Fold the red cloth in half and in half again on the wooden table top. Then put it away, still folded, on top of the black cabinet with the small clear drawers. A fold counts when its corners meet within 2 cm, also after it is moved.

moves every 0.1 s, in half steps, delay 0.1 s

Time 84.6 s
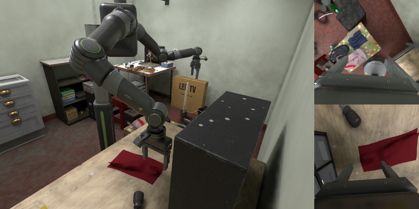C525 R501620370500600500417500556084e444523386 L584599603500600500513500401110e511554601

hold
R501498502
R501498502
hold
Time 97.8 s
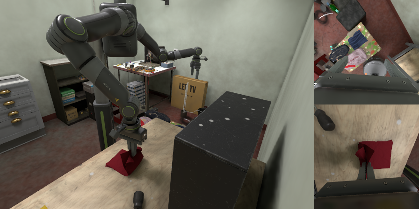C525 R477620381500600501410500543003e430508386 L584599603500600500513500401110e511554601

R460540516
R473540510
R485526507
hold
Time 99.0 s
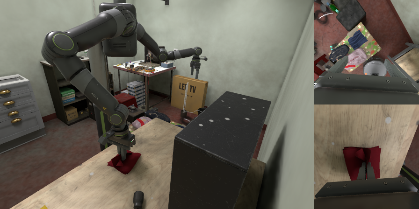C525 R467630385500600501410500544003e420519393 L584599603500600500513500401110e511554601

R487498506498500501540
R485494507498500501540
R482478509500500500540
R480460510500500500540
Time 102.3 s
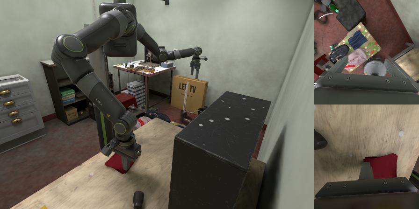C525 R472630372496600503412495548000e429522390 L584599603500600500513500401110e511554601

R493510504
R497508502
hold
hold
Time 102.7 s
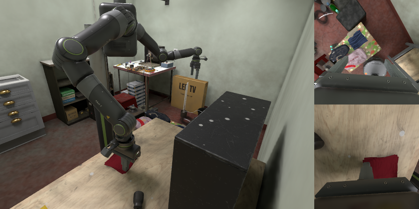C525 R472631372495600502412495548000e428523391 L584599603500600500513500401110e511554601

hold
R489504505501500497540
R482504509500500496540
R477504512498502497540
R475504513498502497540
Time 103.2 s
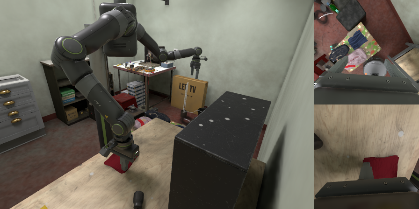C525 R470631373497600502412497548001e426522391 L584599603500600500513500401110e511554600

R474504515501500497540
R475504513501500497533
R485502510
hold
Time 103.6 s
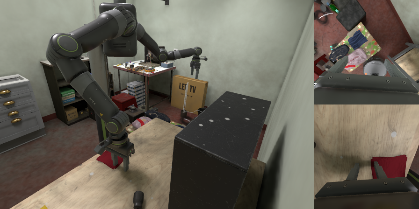C525 R466631375499600501412498548052e424520392 L584599603500600500513500401110e511554600

R497504502500500500500
hold
hold
R494482502
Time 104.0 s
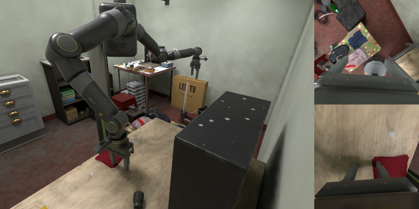C525 R466632375498600501412498548056e423520392 L584599603500600500513500401110e511554601

R485464507
R461466518
R437476531
R424480537
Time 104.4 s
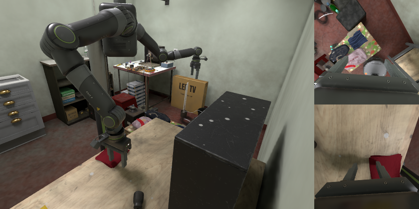C525 R460626378498600501412498548056e420509390 L584599603500600500513500401110e511554601

R427484535
R455492522
hold
hold
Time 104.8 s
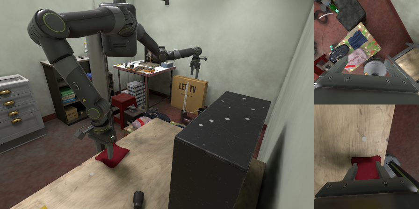C525 R448623383499600501412499548056e415504392 L583599603500600500513500401110e511554601

R500498500
R494498506498500501516
R483502530490502506500
R476506551481504512500
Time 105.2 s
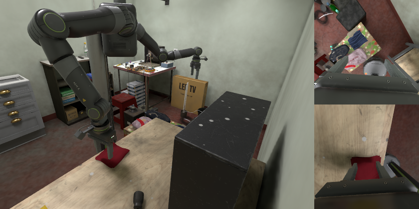C525 R448624384497600500412498548056e414505393 L584599603500600500513500401110e511554601

R474506559478504514500
R476508556479504511500
R486516537
R493526519500500500500
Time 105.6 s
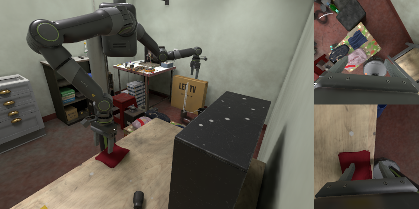C525 R443626396489598485414498551072e404515402 L584599603500600500513500401110e511554601

R496530505506500498500
R498526501505500497500
R498514501
hold
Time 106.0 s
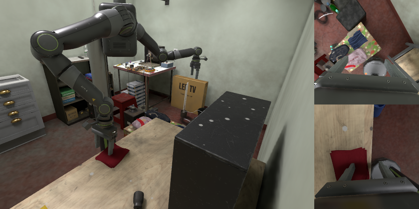C525 R443631397490599488414498551072e402520404 L584599603500600500513500401110e511554600

hold
hold
R507504515501504502500
R515504531501508502500
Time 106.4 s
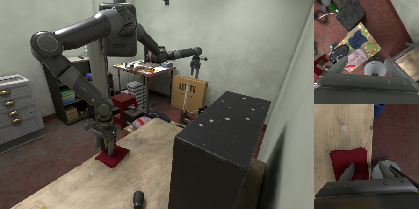C525 R443631398490599488414498551072e402521405 L584599603500600500513500401110e511554600

R521504544503510501500
R524504549503510501500
R522504550501510502500
R517504546500510500500
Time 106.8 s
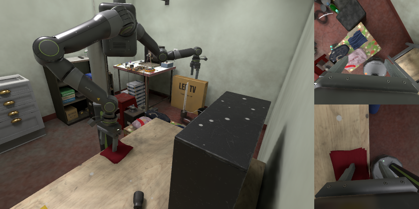C525 R448631407490599489418498558072e401527409 L584599603500600500513500401110e511554600

R507508533491506494500
R499512524480502487500
R492514522473502484500
R492514517473502484500
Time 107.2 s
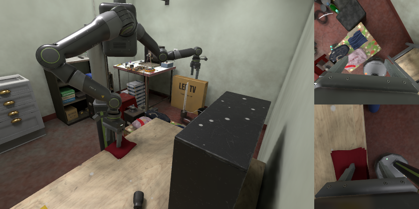C525 R449632413497597478421511561072e393534423 L584599603500600500513500401110e511554600

R491514513473502484500
R490512511473504484500
R491512508473504484500
R492512505473504484500
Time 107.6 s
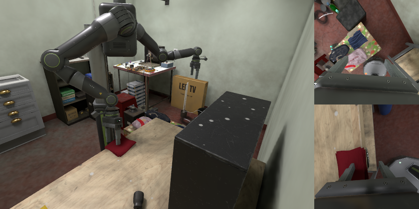C525 R448634415509590457426535558072e386540444 L584599603500600500513500401110e511554600

R492512505475506483500
R492510505475506483500
R492510503473506484500
R494510502475506483500
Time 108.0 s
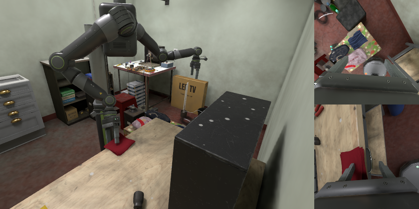C525 R448636416518577439434556551072e385545460 L584599603500600500513500401110e511554600

R494510502475508483500
R496510500475508483500
R497508499475508480500
R498508497475508480500
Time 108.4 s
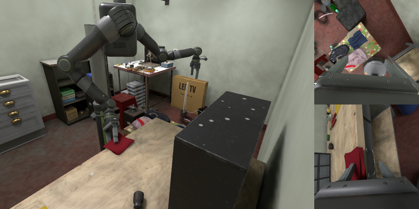C525 R447638417523563426444571543072e387548467 L584599603500600500513500401110e511554600

R501508497475510480500
R501506497478508481500
R501504497488506489500
R499502498
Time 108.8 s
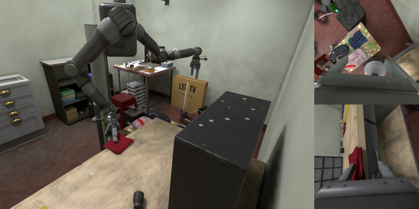C525 R448639416527543414460586531072e393555472 L584599603500600500513500401110e511554600

R497502499500500500500
hold
hold
hold
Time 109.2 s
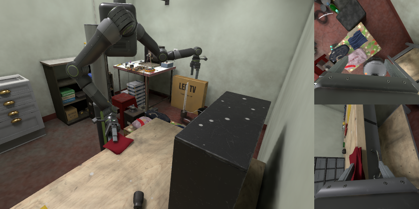C525 R448639416526542413460587530072e393556472 L584599603500600500513500401110e511554600

R501486497500500500460
R504472495500500500460
R505472492500500500460
R506476491
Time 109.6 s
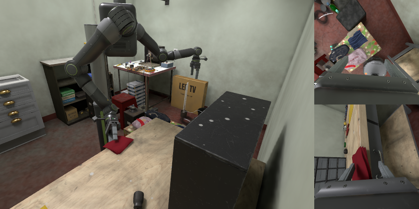C525 R449635415526542413460587530057e391553472 L584599603500600500513500401110e511554600

R509478492500500500460
R507482493500500500460
R506484494500500500490
R504488495500500500492
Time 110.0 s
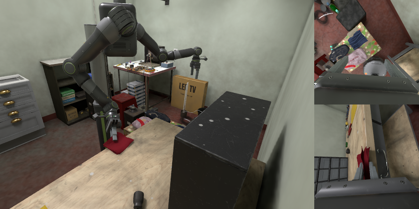C525 R450631415525543414460586531007e390552471 L584599603500600500513500401110e511554600

R509488492
R504498495499500498495
hold
R499504498
